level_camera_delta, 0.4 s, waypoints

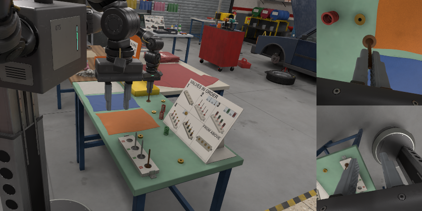R -78 285 613, 0 100 0, -93 0 -36, 36. L 6 558 1448, 0 100 1, -91 0 -40, 6. Base. Camera 697, 4 41 91, 99 -11 0

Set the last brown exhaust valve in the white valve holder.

R500500500 L465501337500517500494 B500500500
